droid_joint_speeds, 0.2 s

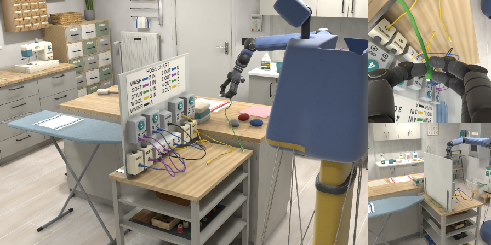R joints 123 83 -126 115 -57 11 -21, 674 -496 375, 32 38 -87, -81 58 -4, 3, tips 0 -16 159, 15 7 162, -15 14 161. Torso joints 890. Base. Camera -515 1993 1134, 49 -81 -32, -86 -51 -2

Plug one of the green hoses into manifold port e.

[-0.18, -0.25, -0.04, -0.10, 0.08, -0.53, 0.93, 1.00, 0.000, 0.000, 0.000, 0.000, 0.000, 0.000, 0.000, 0.000, 0.000, -0.002, 0.000, 0.000, 0.00]
